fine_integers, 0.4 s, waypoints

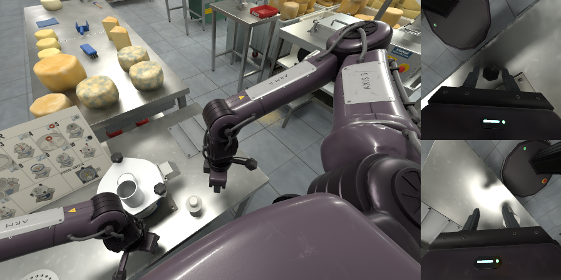R 325 -209 141, 0 1 -100, -76 65 0, 52. L 310 82 23, 0 0 -100, 68 73 0, 52. Base. Camera 118 -42 709, 51 -34 -79, -55 -84 0
32488,-20936,14140,-13214,28459,62,5170,31002,8237,2288,11473,29237,67,5210,0,0,0

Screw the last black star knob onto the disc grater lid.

32482,-20938,14133,-13212,28456,67,5170,30976,8278,2372,11474,29252,80,1210,19,3,-2
